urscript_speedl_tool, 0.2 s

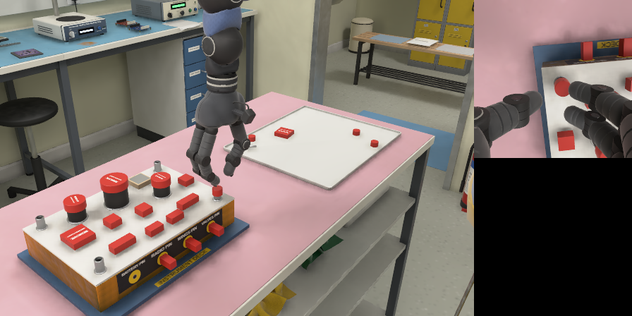R -35 480 865, -3 100 -4, -75 -5 -66, 26, tips 0 -23 176, 15 26 178, -15 24 178. Base. Camera 616, 0 46 89, 100 0 0

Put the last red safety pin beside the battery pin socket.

speedl(in_tool([-0.073, -0.088, -0.054, 0.03, 0.08, -1.21]), a=5)
rq_move(214)
set_thumb([0.000, 0.000, 0.000])
set_index([0.000, -0.008, 0.001])
set_middle([0.000, -0.006, 0.000])
set_base([0.000, 0.000, 0.00])
